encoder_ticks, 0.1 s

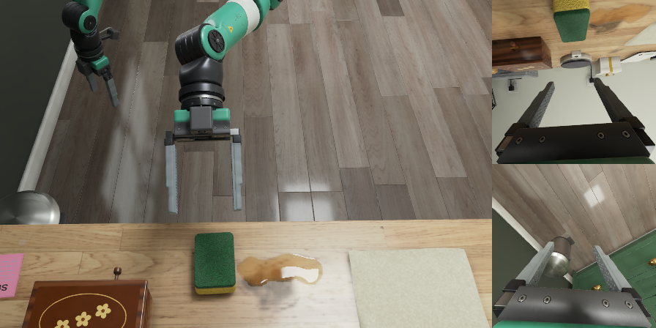R joints -7 36 14 0 -50 7, 365 -156 735, 1 0 -100, 0 100 0, 80. L joints 15 35 67 -37 -46 40, 584 465 1063, 66 62 -42, -69 73 0, 80. Torso joints 383. Camera 814 732 1612, -47 -39 -79, -64 76 1
1970,2458,2212,2048,1481,2126,80,2219,2448,2807,1630,1523,2506,80,383

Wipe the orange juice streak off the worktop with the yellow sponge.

1970,2457,2213,2048,1481,2126,80,2219,2448,2794,1622,1535,2517,80,355
